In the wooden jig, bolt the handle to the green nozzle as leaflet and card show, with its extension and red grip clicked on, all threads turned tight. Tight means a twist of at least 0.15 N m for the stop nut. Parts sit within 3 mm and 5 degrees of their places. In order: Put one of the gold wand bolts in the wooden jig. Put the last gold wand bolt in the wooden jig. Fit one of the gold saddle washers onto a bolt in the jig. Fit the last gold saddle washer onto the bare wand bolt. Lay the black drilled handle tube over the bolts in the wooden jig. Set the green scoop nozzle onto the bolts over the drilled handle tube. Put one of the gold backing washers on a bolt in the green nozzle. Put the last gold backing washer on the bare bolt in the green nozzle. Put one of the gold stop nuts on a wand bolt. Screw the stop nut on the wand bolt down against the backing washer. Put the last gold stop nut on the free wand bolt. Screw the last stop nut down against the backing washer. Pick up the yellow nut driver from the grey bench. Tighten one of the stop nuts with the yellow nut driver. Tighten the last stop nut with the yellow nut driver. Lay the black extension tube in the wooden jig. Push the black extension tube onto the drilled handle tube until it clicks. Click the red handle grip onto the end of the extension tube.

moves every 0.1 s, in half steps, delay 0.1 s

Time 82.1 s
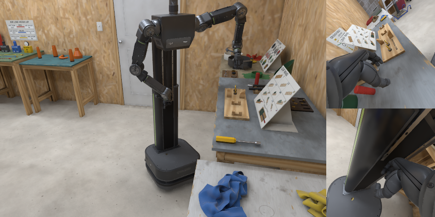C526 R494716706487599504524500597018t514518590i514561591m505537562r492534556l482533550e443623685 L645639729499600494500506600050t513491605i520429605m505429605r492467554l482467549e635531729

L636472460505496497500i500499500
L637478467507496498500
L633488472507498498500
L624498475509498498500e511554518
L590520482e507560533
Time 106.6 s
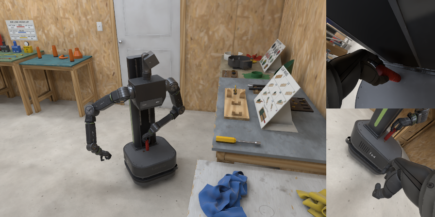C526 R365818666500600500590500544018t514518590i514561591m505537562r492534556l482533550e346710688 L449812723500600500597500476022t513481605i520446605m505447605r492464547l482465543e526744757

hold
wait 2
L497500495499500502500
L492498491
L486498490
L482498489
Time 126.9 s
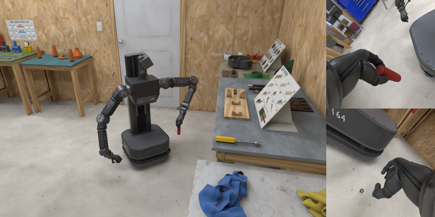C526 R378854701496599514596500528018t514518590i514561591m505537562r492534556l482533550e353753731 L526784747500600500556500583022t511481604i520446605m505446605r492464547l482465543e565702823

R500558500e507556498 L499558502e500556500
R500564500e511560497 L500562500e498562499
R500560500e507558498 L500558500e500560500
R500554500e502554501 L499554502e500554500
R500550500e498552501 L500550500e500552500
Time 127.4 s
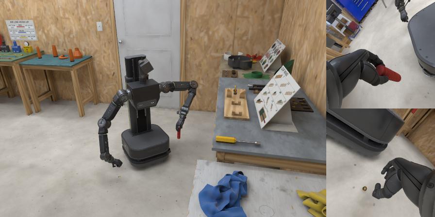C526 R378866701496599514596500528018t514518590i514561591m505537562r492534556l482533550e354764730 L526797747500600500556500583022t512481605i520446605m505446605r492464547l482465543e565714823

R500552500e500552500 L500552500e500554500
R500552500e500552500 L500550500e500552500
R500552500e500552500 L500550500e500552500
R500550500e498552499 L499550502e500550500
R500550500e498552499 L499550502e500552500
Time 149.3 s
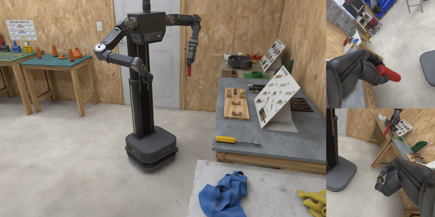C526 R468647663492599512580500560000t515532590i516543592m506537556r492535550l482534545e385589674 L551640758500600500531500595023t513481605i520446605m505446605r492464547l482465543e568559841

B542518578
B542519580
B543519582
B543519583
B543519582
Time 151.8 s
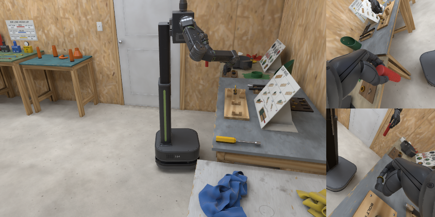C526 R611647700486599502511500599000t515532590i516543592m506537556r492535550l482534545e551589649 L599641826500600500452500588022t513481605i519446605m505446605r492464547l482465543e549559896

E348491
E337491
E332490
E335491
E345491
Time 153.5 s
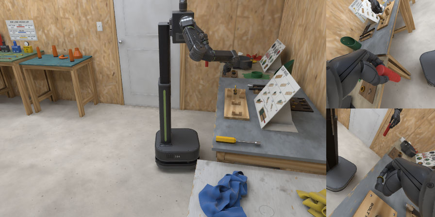C526 R611647700486599502511500599000t515532590i516543592m506537556r492535550l482534545e550589649 L599640826500600500452500588022t513481605i519446605m505446605r492464547l482465543e549559896

R529520522488504497500
R554536538481506495500e557532534
R573550551473506492500e575542552
R588560560467508490500i500496497e586548567
R593564566465510489500t501504499m500500499r500500499e596542578
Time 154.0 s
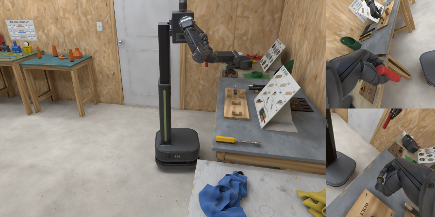C526 R619652705487599492514509599000t515532590i517542591m506537556r492535550l482534545e558594654 L599640826500600500452500588022t513481605i519446605m505446605r492464547l482465543e549559896

R586568562464510492500t501504498i501495497m500500498r500500498l500501499e593532582
R577570556466510491500t501505498
R554568539474506492500i501495497m500500498r500501498l500500498
R531564521l500501498
R510546507t500506497i500494496
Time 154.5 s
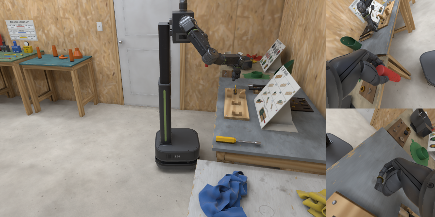C526 R637667716490595469521532592000t516532590i517542591m506537554r492535548l482535544e576602671 L599641826500600500452500588022t513481605i519446605m505446605r492464547l482465543e549559896

R500526500t501506497m500501499r500500499
R497510499499500498500i501495497
Rt500504499i499496498
Rt500503499i498498499m500499501r500500501l500499501
Rm500499502r500499502l500499502
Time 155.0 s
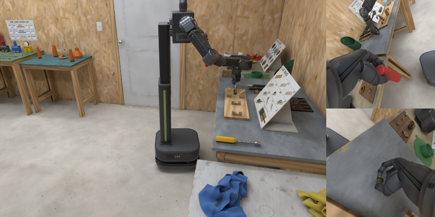C526 R638673717492594467522534591000t515532590i519541591m506538553r492536547l482535543e578604675 L599640826500600500452500588022t513481605i519446605m505446605r492464547l482465543e549559896

Rm500499503r500499503
Rl501499502
R497498497
hold
R497498497
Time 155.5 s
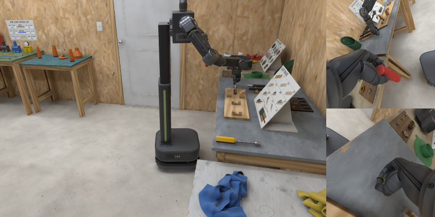C526 R638673717492594467522534591000t515532591i516542592m506537556r492535550l482534545e577604675 L599641826500600500452500588022t513481605i519446605m505446605r492464547l482465543e549559896

hold
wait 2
R497502499
R497506499
R497510499
R497512499
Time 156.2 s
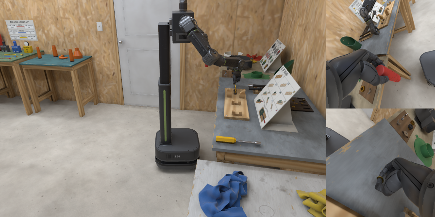C526 R638674717492594467522534591000t515532591i516542592m506537556r492535550l482534545e577604674 L599641826500600500452500588022t513481605i519446605m505446605r492464547l482465543e549559896

R497512499
R497512499
R497512499
R497512499 Lt500481495
hold
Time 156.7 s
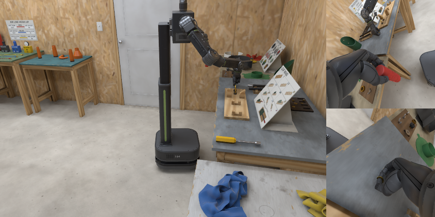C526 R638676717492594467522534591000t515532591i516542592m506537556r492535550l482534545e577605676 L599641826500600500452500588022t513481605i519446605m505446605r492464547l482465543e549559896

R499504498
hold
hold
R499500503
R500500504i500498499m500500501
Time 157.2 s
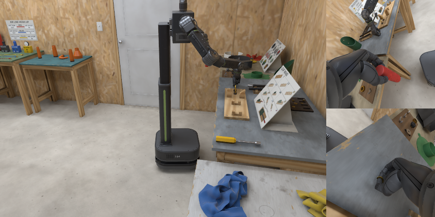C526 R638678717492594467522534591000t515532591i516542592m506537556r492535550l482534545e577605676 L599641826500600500452500588022t511481604i519446605m505446605r492464547l482465543e549559896

R500500509t500501500i500499500m500500501
R500500511t500499500i500501500m500500499
R500498511t500498500i500502500m500500499
R502498510t500500499i500501500 Lt503481495
R502496510t500499500
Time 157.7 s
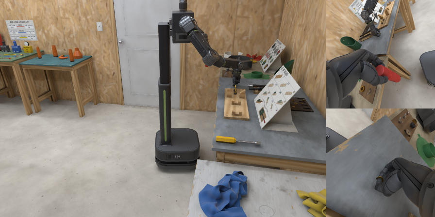C526 R638678719492594467522534591000t515531591i516543591m506537556r492535550l482534545e578605677 L599641826500600500452500588022t511481604i519446605m505446605r492464547l482465543e549559896

R500496511t500498500i500503501
R500494509t500492500i499511500m500500502r500500502l500500501
R499494507t499487500i498516500m500500504l500500502
R499492503t499488501i498514500m500500505r500500503l500500503
R498492501t499494500m499500504
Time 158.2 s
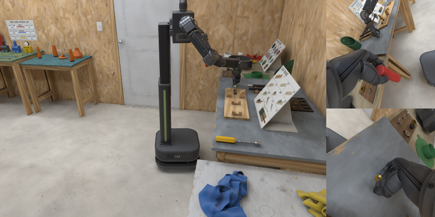C526 R639677721492594467522534591012t515522591i515555592m506537558r492535552l482534547e579605678 L599641826500600500452500588022t512481605i519446605m505446605r492464547l482465543e549559896

Ri499504500
Rm500500502r500500501l500500501
Rm500500501
Rr500499501
Rl500500501
Rr500499501
R498496496507500501500
R498494495521502504500l500499501
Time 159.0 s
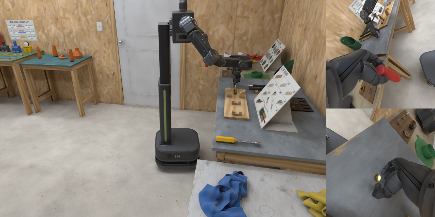C526 R639676721492594467522534591018t514518591i514561592m505537562r492534555l482533550e579605678 L599641826500600500452500588022t512481605i519446605m505446605r492464547l482465543e549559896

R498492490533504505500
R500492489539504505500
R501490488541504504500
R500490489542504506500
R500492491535502504500
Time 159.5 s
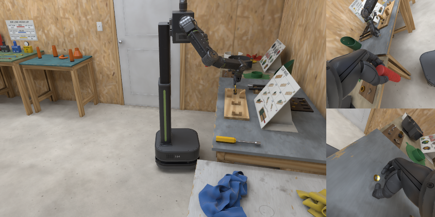C526 R639675720488599491523512597018t514518591i514561592m505537562r492534555l482533551e576606676 L599641826500600500452500588022t512481605i519446605m505446605r492464547l482465543e549559896

hold
hold
R497498499
hold
hold
R493480505500478500500
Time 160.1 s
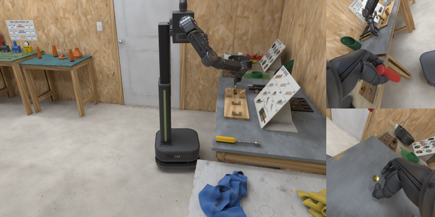C526 R639674720487599503524500597018t514518591i514561592m505537562r492534555l482533551e575606676 L599641826500600500452500588022t512481605i519446605m505446605r492464547l482465543e549559896

R489466514500456500500e533480505
R489484516500452500500e541478515
R491514510501462502500e537488525
R495526504
R496516502500490500500
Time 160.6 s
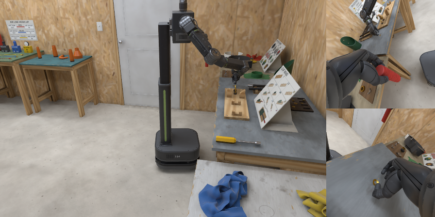C526 R638673722486599500499500600018t514518591i514561592m505537562r492534555l482533551e581603678 L599641826500600500452500588022t512481605i519446605m505446605r492464547l482465543e549559896

hold
hold
hold
R499500498500494500500
R499504498500480500500e524488516
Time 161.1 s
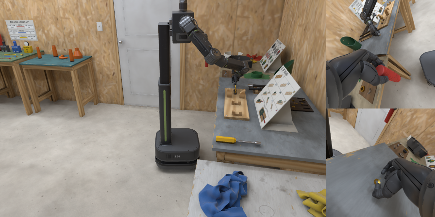C526 R638674722486599499496500600018t514518591i514561592m505537562r492534555l482533551e582604679 L599640826500600500452500588022t512481605i519446605m505446605r492464547l482465543e549559896

R499508498500474500500
R499512498500478500500e530486519
R499512498500486500500e520488515
R497512499e516492511
R497510499e510496509
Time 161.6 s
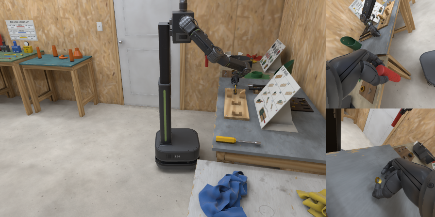C526 R638676722486599498482500598018t514518591i514561592m505537562r492534555l482533551e587602682 L599641826500600500452500588022t512481605i519446605m505446605r492464547l482465543e549559896

R497512499e507500510
R497510499e505502511
R497512499
R497510499
R497498499
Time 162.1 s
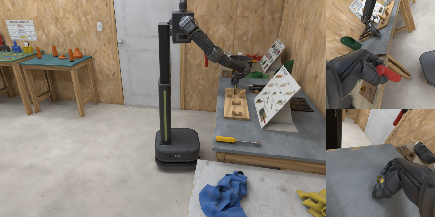C526 R638679722486599498482500598018t514518590i514561591m505537562r492534555l482533551e588601684 L599640826500600500452500588022t512481605i519446605m505446605r492464547l482465543e549559896

hold
hold
Ri500499500
hold
hold
Rt500502500i500498500
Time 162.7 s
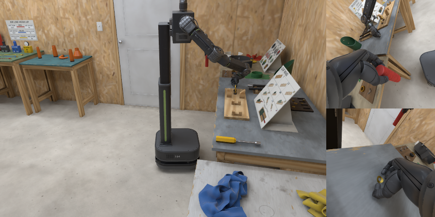C526 R638678722486599497482500598018t514518591i514560592m505537562r492534555l482533551e588601684 L599641826500600500452500588022t512481605i519446605m505446605r492464547l482465543e549559896

Rt501505500i501495500
hold
Ri500495500
Rt500502500i500495500
Rt500502500i501495500
Rt500502500i501495500
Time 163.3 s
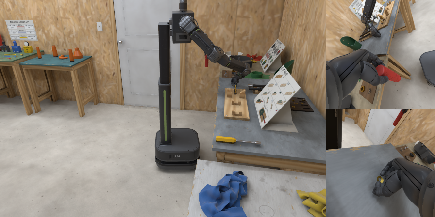C526 R638678722486599497482500598010t515523591i515554592m505537562r492534555l482533551e588601684 L599641826500600500452500588022t512481605i519446605m505446605r492464547l482465543e549559896

Rt500503500i501495500
Rt500500499i500499499
Rt500503498i500496497m500500499r500500499l501500498
R497502499t501506497i501494496m500500497r500500497
hold
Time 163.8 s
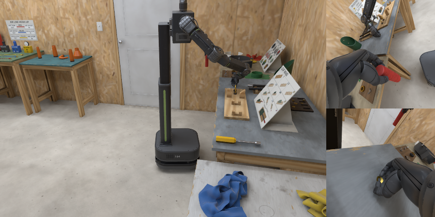C526 R638678722486599497482500598008t514524591i515551592m505537562r492534555l482532550e588601684 L599641826500600500452500588022t512481605i519446605m505446605r492464547l482465543e549559896

R497502499t500507497i501493497m500500497l501500498
Rm500500497r500500498l501500498
R497500499r500500498
Rm500500497r500500498l500500498
hold
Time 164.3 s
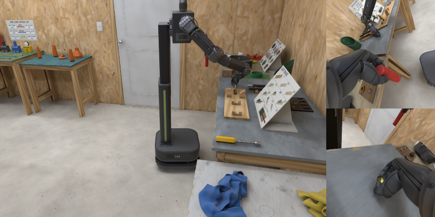C526 R638678722486599497482500598007t514524591i515551592m505537557r492534551l483533547e588601684 L599641826500600500452500588022t512481605i519446605m505446605r492464547l482465543e549559896

Rm500500498r500500498l500500498
Rm500500498r500500498
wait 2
R497486499m500501499r499501499l500501499
R498470496500502500500
R495454485500508500500e492474453
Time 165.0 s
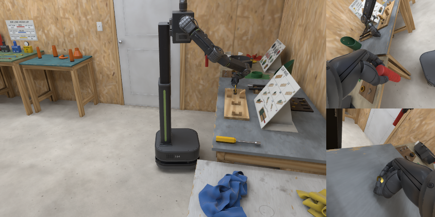C526 R638678722486599497482500598007t514524591i515551592m505537554r492534548l482533544e588601684 L599641826500600500452500588022t512481605i519446605m505446605r492464547l482465543e549559896

R491444469502514499500
R486442443502524499500
R482442419503534501500
R479442402501540502500
R477442394501542502500
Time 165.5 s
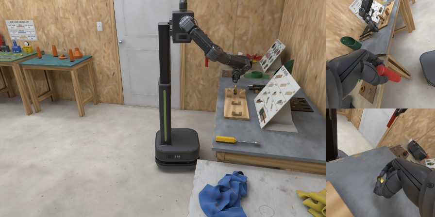C526 R636667714487599499494500600008t514524591i515551592m505538553r492534548l482534544e582595669 L599641826500600500452500588022t512481605i519446605m505446605r492464547l482465543e549559896

R477442394500544500500
R477444394500544500500 Lt503481495
R477454394501542502500
R478468400503540501500
R484502428503528501500
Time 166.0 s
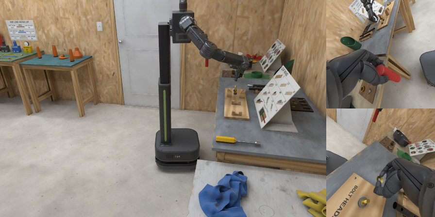C526 R632655692487599503526500597008t514524591i515551592m505538553r492534548l482534544e567585652 L599640826500600500452500588022t513481605i519446605m505446605r492464547l482465543e549559896

R489532461500514500500
R495536485
hold
hold
hold
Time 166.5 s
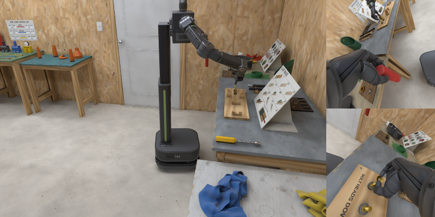C526 R630659682487599506537500593008t514524591i515551592m505538553r492534548l482534544e563584650 L599640826500600500452500588022t513481605i519446605m505446605r492464547l482465543e549559896

hold
hold
R498502501499506498500
R500506500498516495500
R499508498497518493500
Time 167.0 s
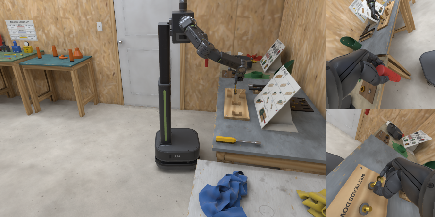C526 R630659682487599505538500592008t514524591i515551592m505538553r492534548l482534544e563584650 L599640826500600500452500588022t513481605i519446605m505446605r492464547l482465543e549559896

R499510498498514495500
R497512499
R498514501
R498514501
R498514501 Lt501481495m500508497
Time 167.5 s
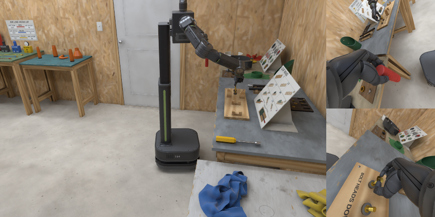C526 R630661682491599505546500589008t514524591i515551592m505538553r492534548l482534544e561585649 L599640826500600500452500588022t513481605i519446605m505446605r492464547l482465543e549559896

R497512499
R497512499
R498512501
R498514501
R498514501
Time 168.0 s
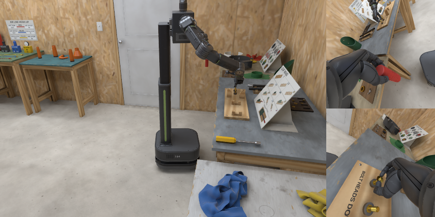C526 R630665682491599505546500589008t514524591i515551592m505538553r492534548l482534544e561586650 L599640826500600500452500588022t513481605i519446605m505446605r492464547l482465543e549559896

R497514499
R498512501
R498512501
R498512501
R498514501
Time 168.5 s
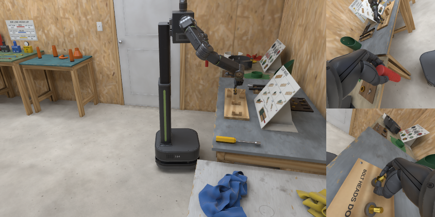C526 R630668682491599505546500589008t514524591i515551592m505538553r492534548l482534544e562588652 L599640826500600500452500588022t513481605i519446605m505446605r492464547l482465543e549559896

R498514501
R498512501
R497510499
hold
Rt502506497r500501499l500501499
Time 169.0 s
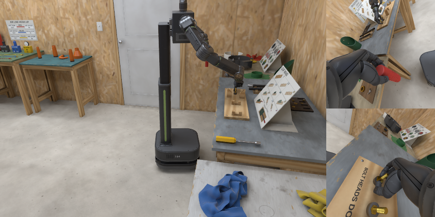C526 R630671682491599505546500589008t514524591i515551592m505538553r492534548l482534544e563590653 L599640826500600500452500588022t513481605i519446605m505446605r492464547l482465543e549559896

hold
hold
Rt500503499i501496498
Rt499500500i500500501r500499501l500499501
Rt499499500i500501500
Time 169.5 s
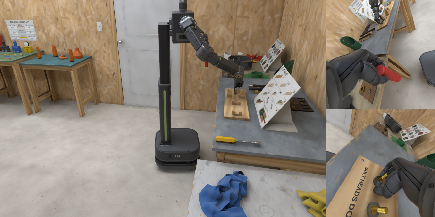C526 R630671682491599505546500589008t515524591i515551592m505538553r492535547l482535543e563590653 L599641826500600500452500588022t513481605i519446605m505446605r492464547l482465543e549559896

Rt499498500i499502500
Rt500497500i500503500
Rt500496500i500504500
Rt499492501i499510500m500499503r500500502l501500501
Rt499495500i499507500m500499506r500500503
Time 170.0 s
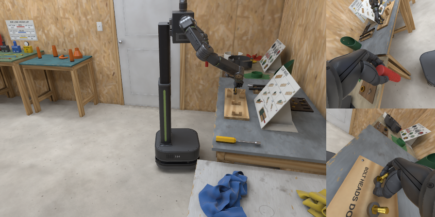C526 R630671682491599505546500589012t514521591i515554592m505538553r492534548l481534544e563590653 L599640826500600500452500588022t513481605i519446605m505446605r492464547l482465543e549559896

Rt500498500m500498506r500499503l501499504
Rm500500505r500500505
Rt500501500m500500504
hold
Rr500500502l500500501
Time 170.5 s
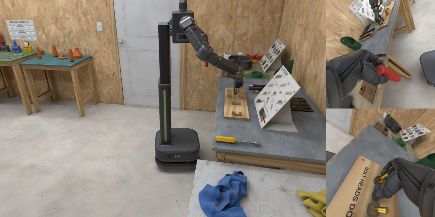C526 R630671682491599505546500589019t514517591i514561592m505536561r492533554l482533548e563590653 L599640826500600500452500588022t513481605i519446605m505446605r492464547l482465543e549559896

Rl500500501
Rr500500501l500500501 Lt500481495
Rl500500501
R498496501 L500496500
R500478500 L515482494495504502500
R502456499 L530466484490508507500
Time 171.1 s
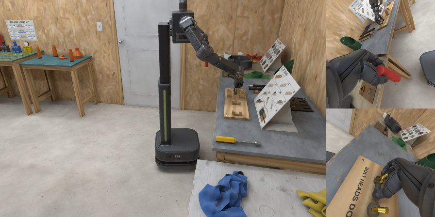C526 R630671682491599505546500589019t514518591i514561592m505536562r492534555l482532550e563590653 L599640826500600500452500588022t511481604i519446605m505446605r492464547l482465543e549559896

R500432496502500499500 L550446474486512508500
R498412495503500497500 L563432465484516509500
R490394491504502494500 L571420458484518509500t503481495
R483382490506504493500 L573416453486518508500
R475376489508504492500 L572416446489516505500
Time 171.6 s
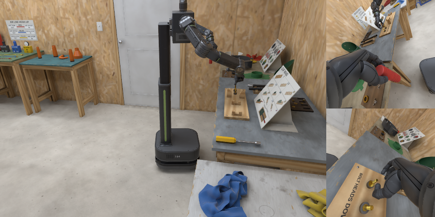C526 R630656681493600506546498589019t514518591i514561592m505536562r492534555l482533550e559582647 L609630820493599492460505591022t511481604i519446605m505446605r492464547l482465543e553567895

R471374489508504492500 L575420441494512501500
R469374490508504492500 L583432440498510496500
R469374490508504492500 L592444442502510495500
R469374490508502492500 L600456445507508490500
R469374490508502492500 L603464446512506488500e608506433
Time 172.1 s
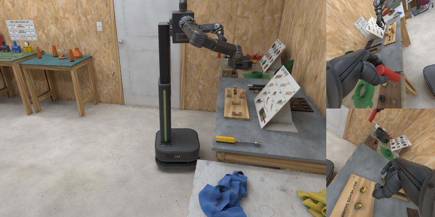C526 R625630679500600510549492587019t514518591i514561592m505536562r492534555l482533550e548563640 L627614808491599488469508595022t512481605i519446605m505446605r492464547l482465543e571581884

R469374490508504492500 L599470448515502485500e602482438
R467374490508504492500 L589472454517502484500e589464448
R467372490509504492500 L560480472512500488500e559470465
R468374492509504492500
R471386493508502492500 L506496499502498495500
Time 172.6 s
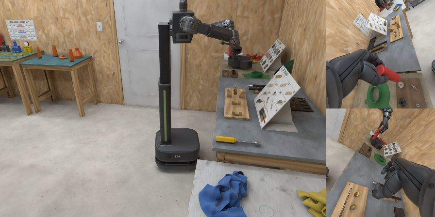C526 R619603677506599514550485585019t514518591i514561592m505536562r492534555l482533550e537543638 L647607797499600498473501596022t512481605i519446605m505446605r492464547l482465543e591579871

R476402495506502493500
R483436496
L499500503
R497490499
hold
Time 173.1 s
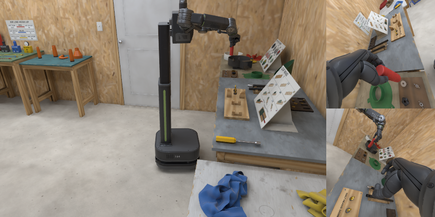C526 R615585676511598517551479584019t514518591i514561592m505536562r492534555l482533550e529533641 L648607797501600499472501596022t512481605i519446605m505446605r492464547l482465543e592578871

hold
hold
hold
Lt504481495i499511497
R495498504 L495498504
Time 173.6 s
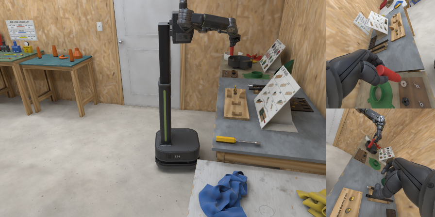C526 R615585675511598518551479583019t514518591i514561592m505536562r492534555l482533550e528533641 L649607797501600499472501596022t512481605i519446605m505446605r492464547l482465543e592578871

hold
hold
R497498503
L496500502
hold
hold
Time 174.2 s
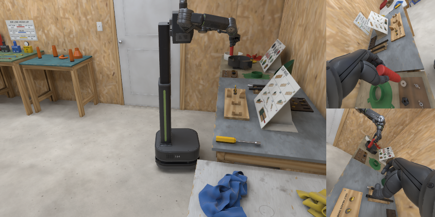C526 R615585676511598518551479583019t514518591i514561592m505536562r492534555l482533550e528533641 L648607797501600499472501596022t514481605i520446606m505447605r492464547l482465543e592578871

Lt501481495i498511496 B500496500
B499486500
B499472500
B498460501
B498453501
